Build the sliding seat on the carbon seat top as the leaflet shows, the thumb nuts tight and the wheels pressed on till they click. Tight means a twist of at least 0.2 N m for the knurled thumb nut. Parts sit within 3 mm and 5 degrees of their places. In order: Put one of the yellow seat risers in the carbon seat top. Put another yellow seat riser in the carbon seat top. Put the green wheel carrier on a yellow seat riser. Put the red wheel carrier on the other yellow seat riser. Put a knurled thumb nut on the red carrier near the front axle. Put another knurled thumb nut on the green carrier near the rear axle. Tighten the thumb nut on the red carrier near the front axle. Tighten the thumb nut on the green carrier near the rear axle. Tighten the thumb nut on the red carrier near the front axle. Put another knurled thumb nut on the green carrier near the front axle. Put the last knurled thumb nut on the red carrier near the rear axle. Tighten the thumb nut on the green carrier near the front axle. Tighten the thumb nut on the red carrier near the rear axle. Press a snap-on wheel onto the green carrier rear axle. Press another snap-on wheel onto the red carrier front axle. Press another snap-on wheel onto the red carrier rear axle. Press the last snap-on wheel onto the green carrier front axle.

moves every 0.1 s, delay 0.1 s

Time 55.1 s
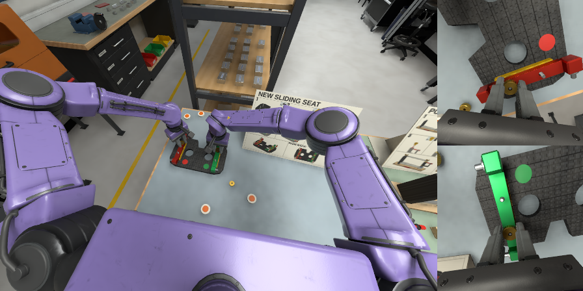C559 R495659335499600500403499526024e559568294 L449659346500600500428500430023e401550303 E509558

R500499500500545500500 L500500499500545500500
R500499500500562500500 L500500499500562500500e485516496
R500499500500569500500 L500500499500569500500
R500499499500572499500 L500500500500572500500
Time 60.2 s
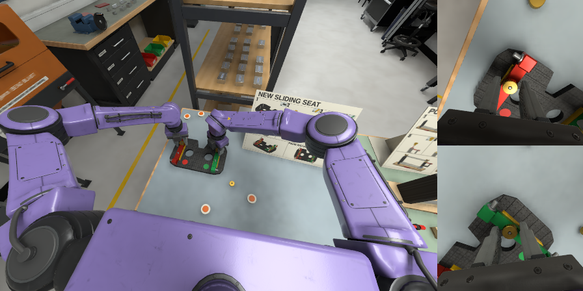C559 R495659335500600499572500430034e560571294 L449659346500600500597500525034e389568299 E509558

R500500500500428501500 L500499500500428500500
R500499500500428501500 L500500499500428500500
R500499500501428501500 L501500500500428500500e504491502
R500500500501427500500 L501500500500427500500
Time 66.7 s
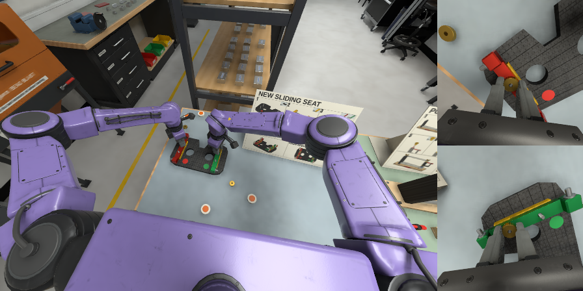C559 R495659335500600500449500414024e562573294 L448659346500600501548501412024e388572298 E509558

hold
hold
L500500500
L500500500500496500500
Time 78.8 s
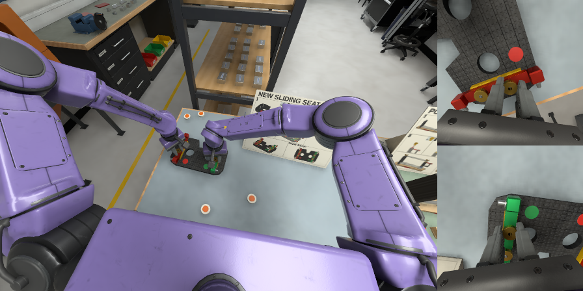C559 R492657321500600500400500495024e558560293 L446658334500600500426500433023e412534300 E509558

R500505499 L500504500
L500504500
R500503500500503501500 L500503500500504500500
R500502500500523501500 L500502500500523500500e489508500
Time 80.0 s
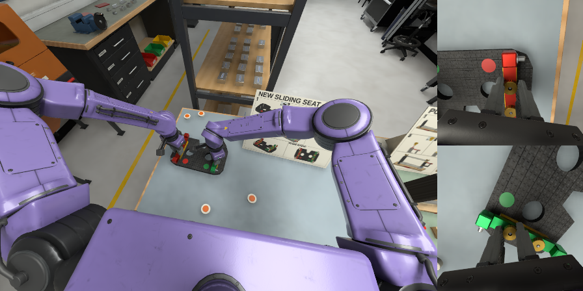C559 R492658321500600500481500598024e560562294 L446658334500600500423500564023e397545298 E509558

R501501500500573501500 L501502500501573500500
R501501499500573501500 L501502500501573500500e485518496
R501501499500573501500 L501502500501573500500
R501501499499574500500 L501502500500573500500e488517497
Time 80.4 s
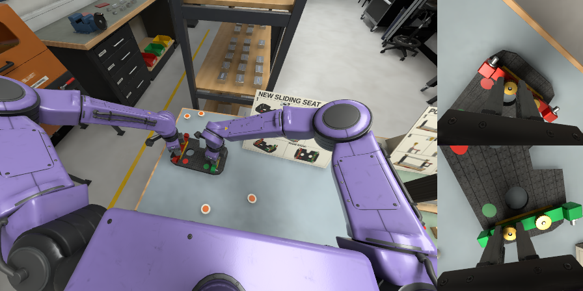C559 R492658321499600501551500586024e560562294 L446658334500600500485500599023e393549297 E509558

R501501499499573500500 L501502500500573500500
R500501499499573500500e499502500 L501502499501573500500e490515497
R500501499499573500500 L501502499501573500500
R500501499499573500500 L501502499501573500500e492514497
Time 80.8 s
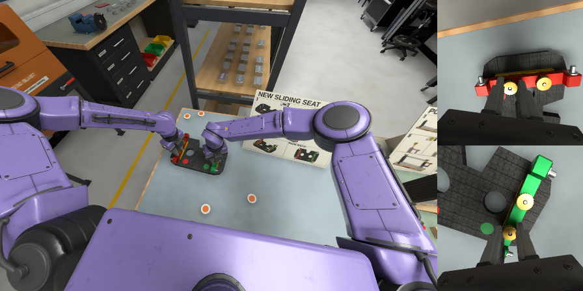C559 R492659321500600501598500520023e560563294 L446659334500600500563500578023e389554296 E509558

R500501499499573500500 L501502499500573500500
R500501499500573501500 L501502499500573500500e493513497
R500501499500573501500 L501502499500573500500
R500501499500573501500 L500502499500573500500
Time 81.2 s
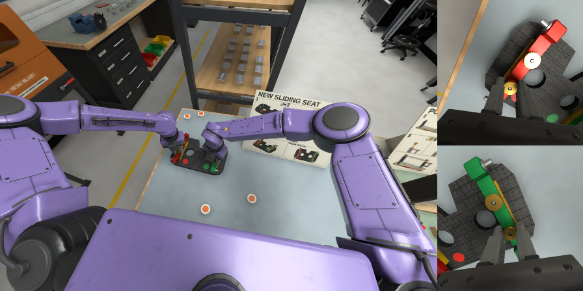C559 R492659321500600501581500441023e561564294 L446659334500600500600500506023e387558295 E509558

R500501499499573501500 L500502499500573500500e494512497
R500501500499573501500 L500502499500573500500
R500501500499569501500e502503500 L500502499500570500500
R499501500499549500500 L500502499500551500500
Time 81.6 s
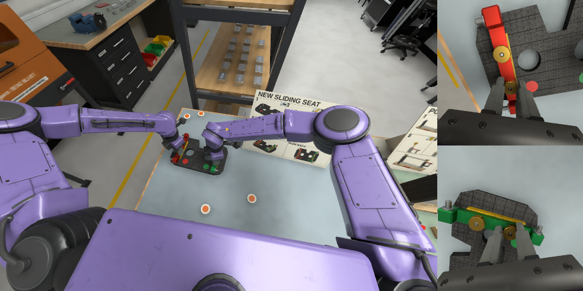C559 R492659321500600500511500401024e562566294 L446659334500600500572500430023e385561294 E509558

R499501500500527500500
hold
R499501500500503500500
hold
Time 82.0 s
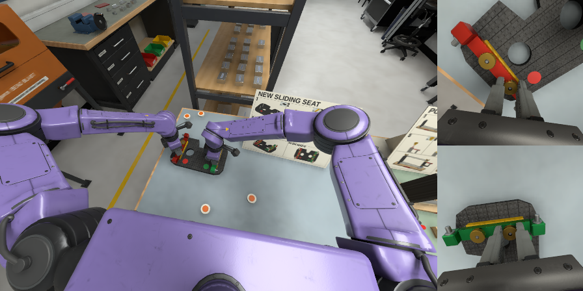C559 R492659321500600500477500403024e562566294 L446659334500600500544500410023e384563294 E509558

hold
R499501500500500500511 L500502499500501500511
hold
hold
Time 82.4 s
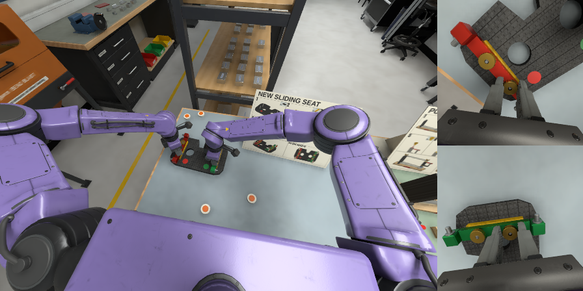C559 R492659321500600500477500403035e562566294 L446659334500600500544500410034e384563294 E509558

hold
R501499500500487500500 L500499500500487500500
R501499500500465500500 L500499500500465500500
R500500500500445500500 L500499500500445500500e502494501
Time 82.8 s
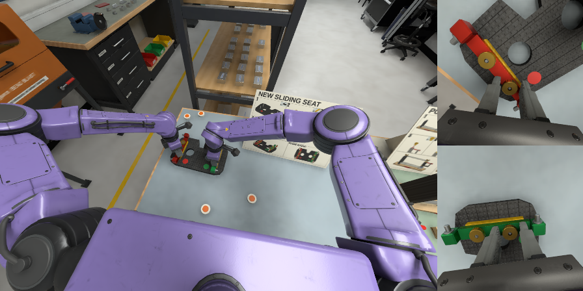C559 R492659321500600500484500401035e562566294 L446659334501600500550500413034e384563294 E509558

R500500500500433500500 L500500500500433500500
R500500500500429500500 L500500500500429500500
R500500500501428500500 L500500500500428500500e505491503
R500500500501428500500 L501500500500428500500
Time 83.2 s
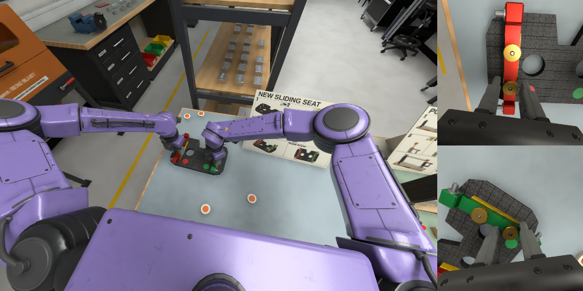C559 R492659321500600500555500416035e561565294 L446659334500600501595500470034e386560294 E509558

R500500499500428500500 L500500500500428500500
R500500500500427500500 L500500500500427499500e505492502
R500500500500427500500 L500500500500427499500
R500500500501427500500 L500500500499427499500
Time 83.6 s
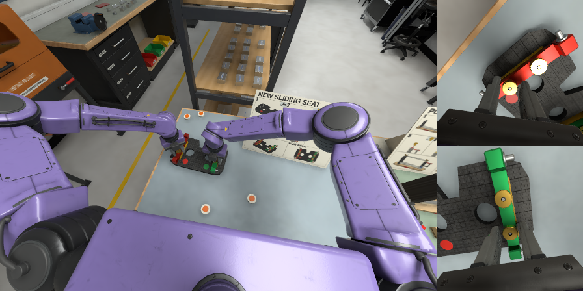C559 R492659321500600500600500495035e560564294 L446659334501600501581499559034e388556296 E509558

R500500500501428500500 L500499500499428500500e509488504
R501500500501428500500 L500500500499428500500
R501500500500428500500 L500500500500428500500e510488504
R500500500500428500500 L500500500500428500500
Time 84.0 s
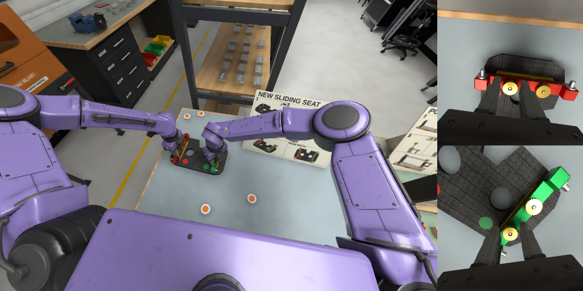C559 R492659321500600500578500562035e560563294 L446659334501600501521499598034e390553296 E509558

R500500500500428500500 L500499500500428500500e511486503
R500500500500428500500 L500500499500428500500
R500500499501427500500 L500500500500428500500
R500500499501427500500 L500500500500427500500e517483504
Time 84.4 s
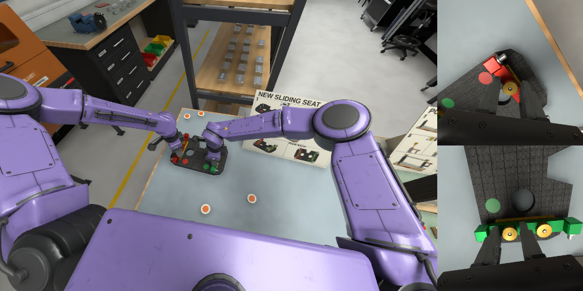C559 R492659321500600500507500600035e560562293 L446659334500600501442499582034e394548298 E509558

R500500500500427500500 L500499500500427499500
R500499500500428500500 L500499500500428499500
R500499500500428500500 L500500500500428499500e523482504
R500500500500428500500 L500500500499428500500
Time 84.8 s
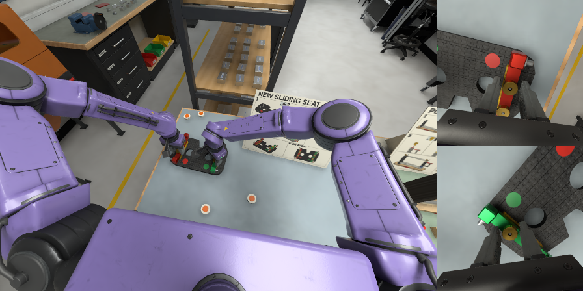C559 R492659321499600500431499572035e559562293 L446659334500600501401500512034e400542299 E509558

R501500500500428500500 L500500500499428500500e527483504
R500500500500440500500 L500499500500440500500
R500500500501462500500 L500499500500462500500
hold
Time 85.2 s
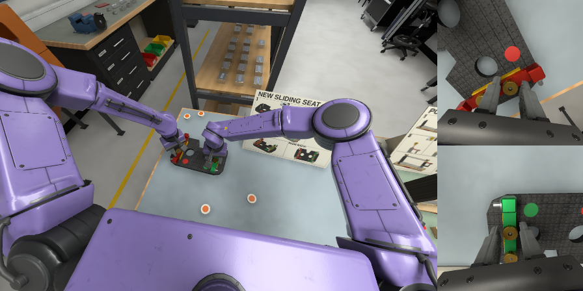C559 R492659321499600500400499500035e559561293 L446659334500600500423500436034e411535300 E509558

hold
hold
hold
R501500500500500500466 L500500500500500500466
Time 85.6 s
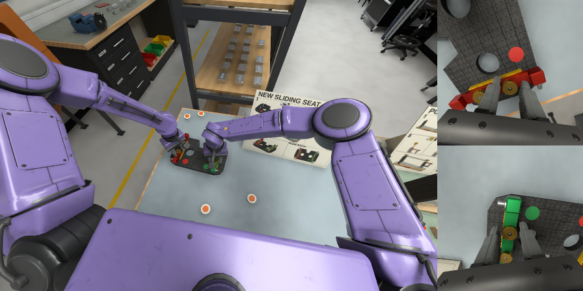C559 R492659321499600500400499495035e559561293 L446659334500600500426500433034e411535300 E509558

hold
hold
hold
R500500500500504500500 L500500500500504500500
R500500500499523500500e498498500 L500500499500523500500e487507499
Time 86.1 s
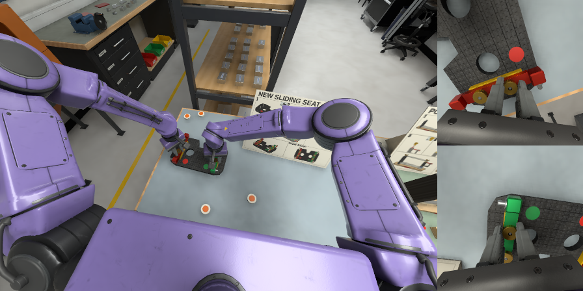C559 R492659321499600500400499495024e559561293 L446659334500600500426500433023e411535300 E509558

R500500500499545500500 L500500499500545500500
R500500500499562500500 L500500499500562500500e472518497
R500500500500569500500 L500500500500570500500
R500500500500572500500 L500500500500572500500e473521496
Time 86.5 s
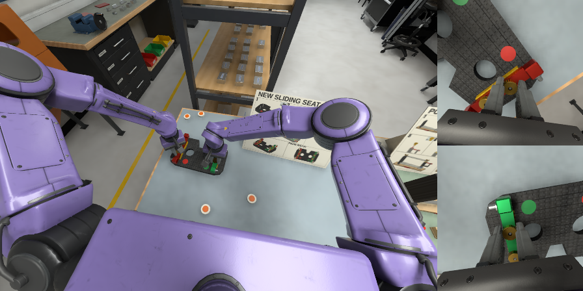C559 R492659321499600500410499544024e559561293 L446659334500600501403500477023e404540299 E509558

R500500500500573500500 L501500500500572500500
R500499500500573500500 L501500500500572500500e477520495
R500499500500572500500 L501500500500572500500
R500499500500572500500 L500500500500572500500e481519495
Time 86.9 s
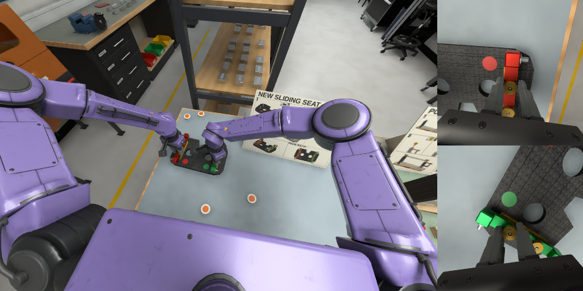C559 R492659321500600500462499592024e559562293 L446659334500600501412500547023e398545299 E509558

R500499500499572500500 L500500500500572500500
R500499500499573501500 L500500500500572500500e484517495
R500499499500573501500 L500500500500572500500
R500499499500573501500e500499500 L500500500500573500500
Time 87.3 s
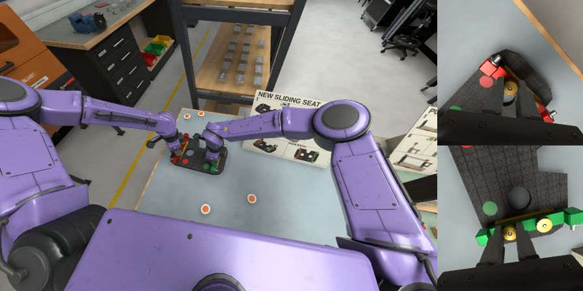C559 R492659321500600500542500591024e560562293 L446659334500600500475500597023e392550297 E509558

R500499499500572500500 L500500500501573500500
R500499500499572500500 L501500499501573500500e492513497
R500499500499572501500 L500500499501572500500
R500499500499573501500 L500500499501572500500e490513495
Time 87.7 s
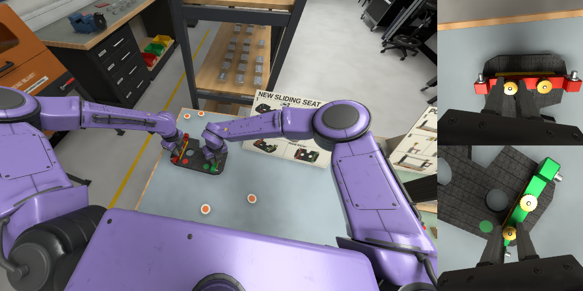C559 R492659321500600501595500530024e560562293 L446659334500600500556500583023e389555296 E509558

R500499500500573500500 L501500499500572500500
R500499500500573500500 L501500500500572500500
R500499499500572500500 L500500500500573500500e494510497
R500499499500572500500 L500500500500573500500
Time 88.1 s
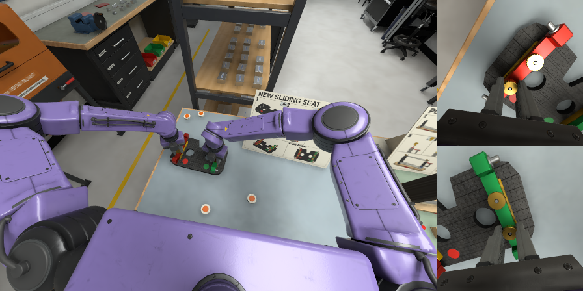C559 R492659321500600500586500449024e560564294 L446659334500600500599500515023e387558295 E509558

R500499499500572500500 L500500500500573500500
R500499499500573500500 L500500500500572500500e496510498
R500499499500569500500 L500500500500568500500
R500499500500549501500 L500500499500549500500
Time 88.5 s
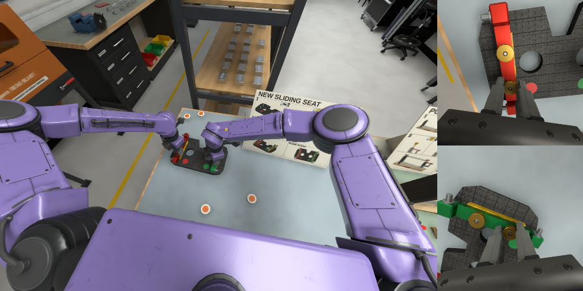C559 R492659321500600500521500402024e561566294 L446659334500600500578500437023e385561294 E509558

R500499500500527501500 L500500499501527500500
hold
hold
hold
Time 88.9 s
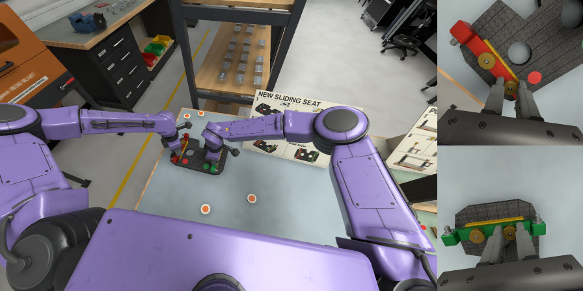C559 R492659321500600500478500403024e562567294 L446659334500600500544500410023e384563294 E509558

R500499499500500500500
hold
hold
R500499499500500500510 L501500500500500500510
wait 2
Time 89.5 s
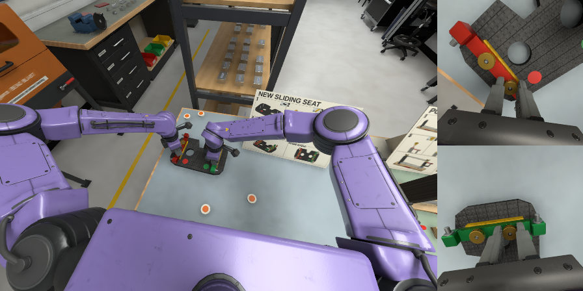C559 R492659321500600500477500403034e562567294 L446659333500600500544500410025e384563294 E509558

R501500500 L500499500
R501500501500487500500 L500499500500488500500
R501500500500465500500 L500499500500466500500e500498500
R500500500500445500500 L500500500500445500500
